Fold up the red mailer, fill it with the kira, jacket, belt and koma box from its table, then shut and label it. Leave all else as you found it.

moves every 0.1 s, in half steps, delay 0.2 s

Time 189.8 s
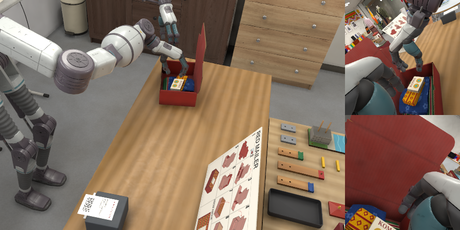C542 R515722575519598504595482475044t522526653i530590655m506590654e425662477 L506708626508598484458517589085t522495653i530390655m506390654e398657716

R428478397496484502500t500502500i500498500e439476376 L470490462500494500500
R426478399498484503500t500505500i500496500m500498500e433472382 L470490462500492500500
R426480399498484503500t499500500i501500500m500500501e427470384 L469492460499492502500
R428476397496484502500i500502500m500501500e419466389 L469488460500492500500
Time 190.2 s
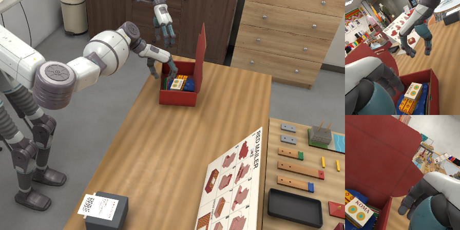C542 R501715555520598503597481485039t522528653i530588655m506589654e416658452 L501706619509599485454517587085t522495653i530390655m506390654e397654718

R426478396496484502500m500501500e411464393 L468490461500494500500
R425478398496484502500t500498500e403462397 L472490464500494500500
R425480398496484502500e397460403 L473492465500494500500
R426480399498484503500e389458407 L475492469500494500500
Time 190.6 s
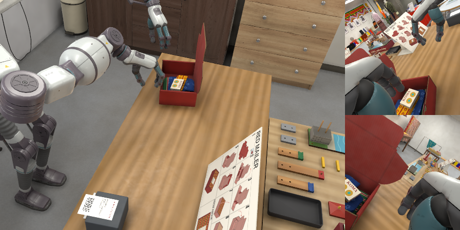C542 R486710534519598503598481496039t521528653i530588654m506589654e400652429 L495704611509599486449517584085t522495653i530390655m506390654e396653718

R429480398498484503500e383458415 L478494473500496500500
R432478405498486503500e386458426 L481494478499496502500
R436480413496488502500e390458437 L486496481
R446484424497488501500 L489496485500498500500
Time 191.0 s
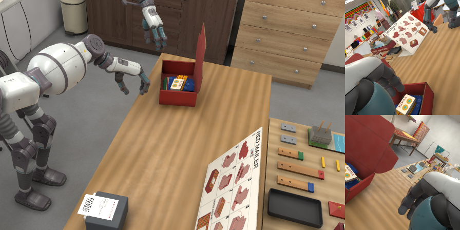C542 R471706514518598503598482508040t521527653i530588654m506589654e378644410 L489703604510598486446517582085t522495653i530390655m506390654e396653718

R456488436499490502500 L490496486500498500500
R473492462 L494498491500498500500
hold
R500500500 L500502500
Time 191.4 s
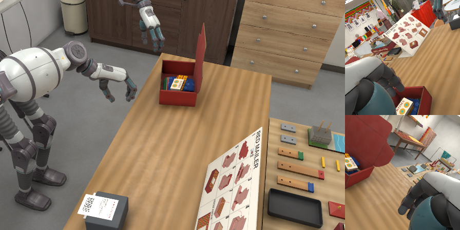C542 R460702498518598503597482516041t521527653i530588654m506589654e357637399 L487702601510598486444517581085t522495653i530390655m506390654e397654718

hold
hold
L500498500
hold
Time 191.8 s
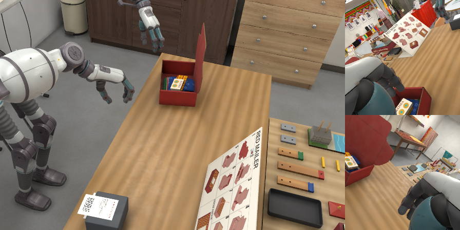C542 R459702496517598503597482517041t521527653i530588654m506589654e354636398 L486702600510598486444517581085t522495653i530390655m506390654e397654718

L500498500
hold
hold
B501502502
B503507507
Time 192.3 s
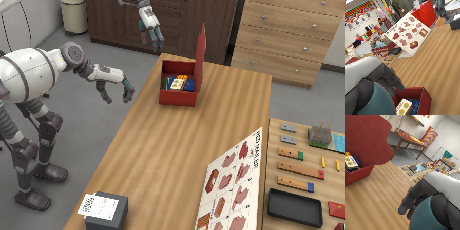C542 R459702496517598503597482517041t521527653i530588654m506589654e354636398 L486702600510598486444517581085t522495653i530390655m506390654e397654718

B507514514
B510521521
L505504506 B513527527
B516532532
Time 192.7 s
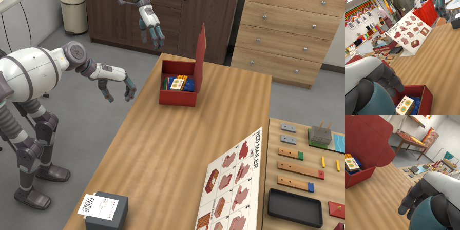C542 R461702500517598504597482518041t521527653i530588654m506589654e359636401 L487701604510599486442517580085t522495653i530390655m506390654e396654721

B517535535
B517537537
B517536536
B516533534
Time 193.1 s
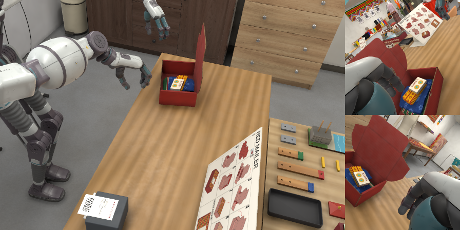C542 R476702523517598505595482527041t521527653i530588654m506589654e382636415 L492702629511598487436517574085t522495653i530390655m506390654e391654737

B514529530
B511524524
B508517517
B505510510
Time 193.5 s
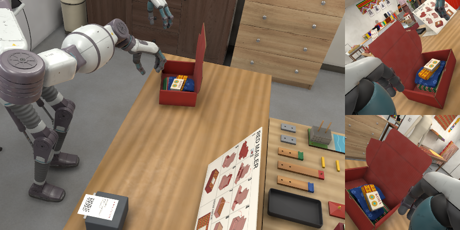C542 R489702551516599506592483536041t521527653i530588654m506589654e406636434 L495702658512598488429518568085t522495653i530390655m506390654e383654755

hold
hold
hold
hold
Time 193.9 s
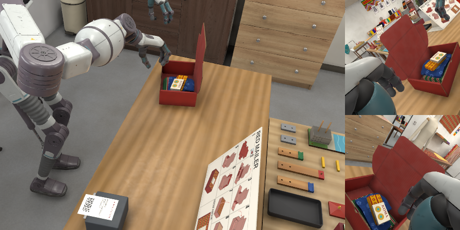C542 R493702561516599507591483539041t521527653i530588654m506589654e414636441 L495702668513598488426518565085t522495653i530390655m506390654e380654761

hold
hold
R523486509499504497500 L514496500492492504500t500496500i500503500m500503500
R545472516501508496500 L531492497483484508500t500493500i500507500m500507500
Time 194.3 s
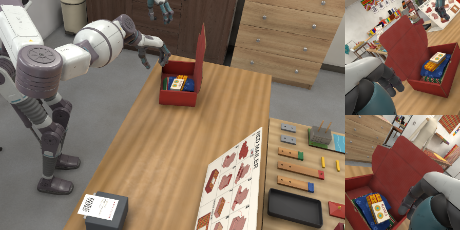C542 R492702560516598507591482539041t521527653i530588654m506589654e414636441 L495702667513598488426517565085t522495653i530390655m506390654e381654761

R566460524502512494500 L548488497472476512500t500490500i500510500m500510500
R577456529501514491500e556494538 L557490498468472515500t500489500i500511500m500511500
R585450532501516488500e562492545 L562486499465470515500t500489500i500511500m500511500
R588444534501518488500e564490549 L560484497463468516500t500490500i500511500m500511500
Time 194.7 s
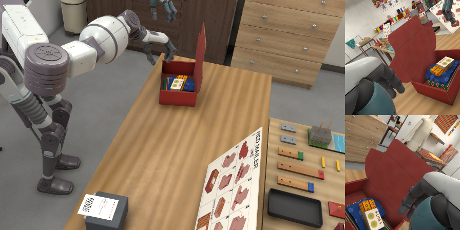C542 R500697563519598507592480534041t521527653i530588654m506589654e420636444 L500700666510597479420520556072t522489653i530396655m506396654e383658759

R587444533502518489500e563492550 L560484497463468516500t499491500i500505500m500505500
R588444531502516489500e560490553 L561486496464468514500t499498500i500505500m500504500
R589446532501516488500e559492555 L561488496465468515500t500498500m500503500
R591446533502518487500e559490560 L561486496465466515500t500501500i500501500m500500501
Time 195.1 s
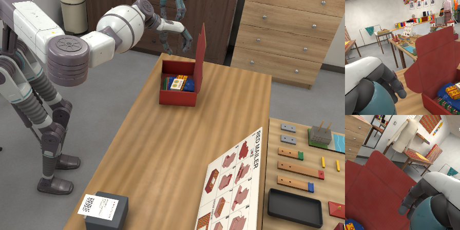C542 R518686569526596505594474523041t521527653i530588654m506589654e432634454 L513696665506590456407521531047t522476653i530409655m506409654e388666755

R588446534502518487500e557488561 L559486495463466516500t501493499i500504499m500502500
R588446534501516488500e554488563 L559488492463466516500t500499500i500501500m500501500
R588444534501516488500e551486567 L561492486465468515500t500498500i500501500
R581446534502516487500e548486564 L561500474467468513500t500492499i500505499m500504499
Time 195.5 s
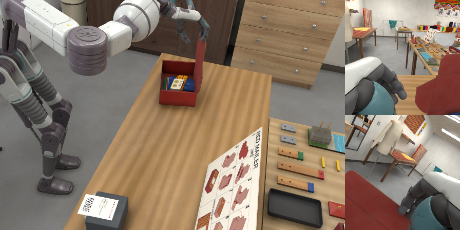C542 R537675576533594503594467511041t521527653i530588654m506589654e444632466 L525693664509577436401515504044t521474653i530412654m506410655e393674749

R535468531501516488500 L554524452472474512500t499500500i500499500m500501500
R485492526501512491500 L545540434479480510500t500501500
R455502516500508493500 L531534437
R454508503 L514526451m500499500
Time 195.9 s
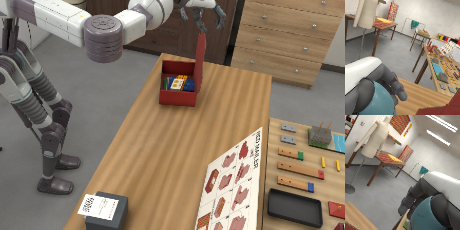C542 R551666583540592500592460501041t521527653i530588654m506589654e454629478 L538694658516561422402502482034t522468652i530415654m506413654e400683741

R470508498 L504514473501498498500
R490504500
hold
hold
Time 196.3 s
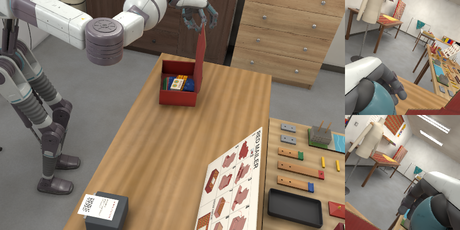C542 R543666584543590498590457497041t521527653i530588654m506589654e453632478 L542699648519558420403500477040t521472653i530412654m506412654e404691733

R500500500
hold
R497498498 L498500499
R498498496 L498502499
